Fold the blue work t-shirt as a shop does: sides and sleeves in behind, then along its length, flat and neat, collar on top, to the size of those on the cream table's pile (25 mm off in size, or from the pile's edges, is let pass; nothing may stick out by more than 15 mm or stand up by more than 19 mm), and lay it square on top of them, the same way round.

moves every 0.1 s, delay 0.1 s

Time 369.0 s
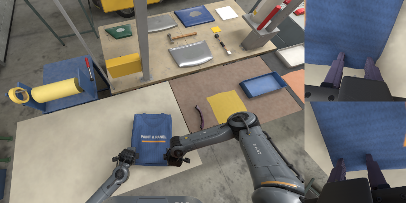C569 R530720237500600500500500600042e591615269 L471720238500600499500499400041e418640171 E500569

R500502500 L500501500
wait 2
L500501500
R501502500 L500502500
hold
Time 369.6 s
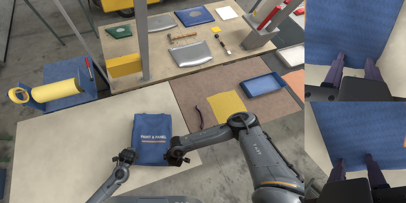C569 R530720237500600500500500600042e591616269 L471720238500600499500499400041e419640171 E500569

hold
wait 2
R500497500 L500496500
R500492500 L500492500
R500488500 L500487500
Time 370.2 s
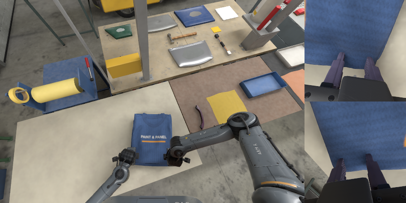C569 R530720237500600499500501600042e591615269 L471719238500600499500499400041e418640171 E500569

R500484500 L501484500501500501500
R500484502 L500484502
R500486506501499499500 L499486507500500500500
R502490514 L501490515
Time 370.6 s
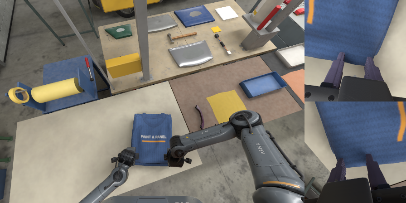C569 R530713237500600500500500600042e592613270 L471713239499600501500501400041e411639176 E500569

R502492523500500500500 L500493523
R502496529e505485508 L500496528
R502499528 L500499527
R502503526 L499503527
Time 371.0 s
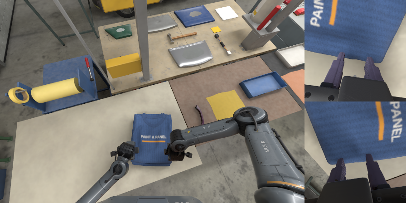C569 R531710246500600500500500600042e594608273 L471710248500600500500500400041e416642179 E500569

R502507525 L499507525
R501511517 L500510517
R500513508 L499513507
R500516501 L499516501
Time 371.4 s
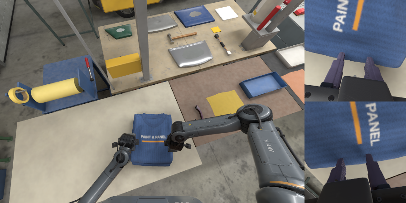C569 R531713257500600500500500600042e595606274 L470713258500600500500500400041e424646182 E500569

R500517500 L500517500
R500515501 L500515500
R500511500 L500511500
R500506499 L500506500
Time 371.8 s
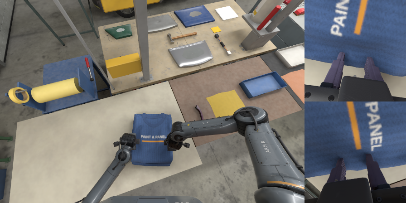C569 R531720257500600500500500600042e594610272 L470720258499600500500500400041e429646182 E500569

hold
hold
hold
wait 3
R501497500 L500497499
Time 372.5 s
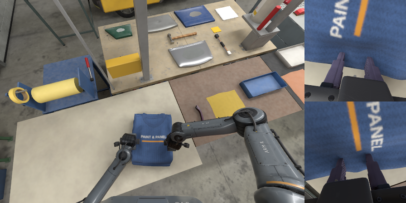C569 R531721257500600500500500600042e593610272 L470721259500600500500500400041e429646182 E500569

R501493500 L500493499
R500489500e501493505 L500489500
R500485500e501491505 L500486500
R500484501e502491504 L499485500
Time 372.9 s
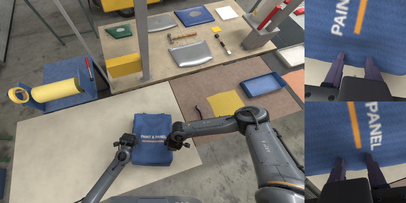C569 R531717257500600500500500600042e594608273 L470717258499600500500500400041e427646182 E500569

R500486502500500500467 L500486502500500499467
R499489508501500500500 L501489508501500499500
R499492515502500500500 L503492514502500500500
R499494522502500500500 L503493521503500500500
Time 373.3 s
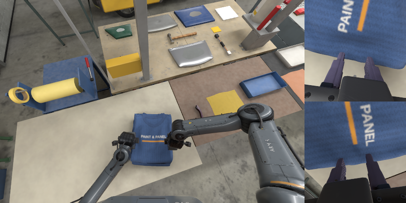C569 R531711260500600502500498600042e595605274 L470712261500600501500501400041e426646183 E500569

R498495525502500500500 L504495524
R497497524502500500500 L505497523502500500500
R497500523503500500500 L505500522503500500500
R496505522503500500500 L506505520503500500500
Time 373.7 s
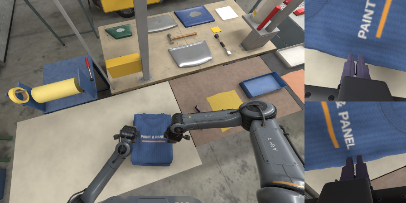C569 R530710270500600505500495600008e595602276 L472710271500600505500505400007e428648190 E500569

R497509519503500500500e492499504 L507509517503500500500
R498512512e493502502 L505513510
R498515504501500500500 L501515503501500500500
R500517500 L500516500
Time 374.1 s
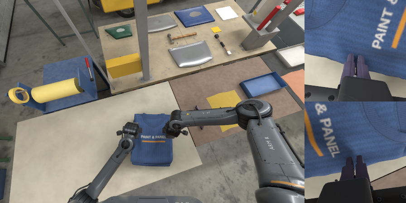C569 R529714277500600508500492600008e592602277 L475714277500600508500508400007e431649194 E500569

R500516500 L500516499
R500512500 L500513500
R500509499 L500509500e507500498
R500505500 Le506500499
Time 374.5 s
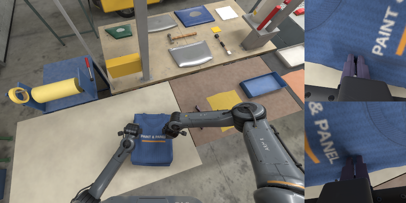C569 R529720277500600508500492600008e590606276 L475720277500600508500508400007e434649194 E500569

R500502500500500500507 L500502500500500500508
R500501501 L499501502
R501501503500500500514 L500501503500500500515
R500501505499500500500 L500501504
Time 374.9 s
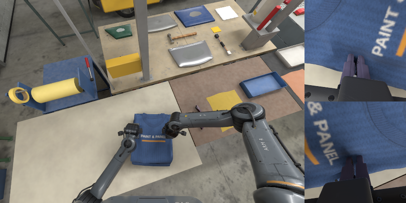C569 R529721277500600509500491600015e590607276 L475721277500600508500508400007e436649194 E500569

R500501503499500500508 L500501505499500500521
R501501503499500500500 L499501505
R501501503499500500508 L499500505500500500528
R500501504 L499500504
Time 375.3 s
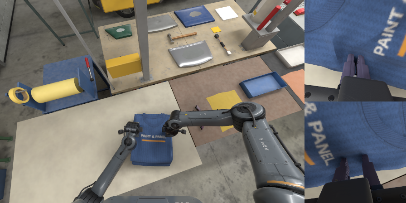C569 R529721279500600507500493600034e590606276 L475721279500600507500507400007e437650195 E500569

R500501503499500500508 L500501505500500500532
R501501504 L500501503499500500500
R501501503500500500507 L499501502499500500510
R501501503 L500502502
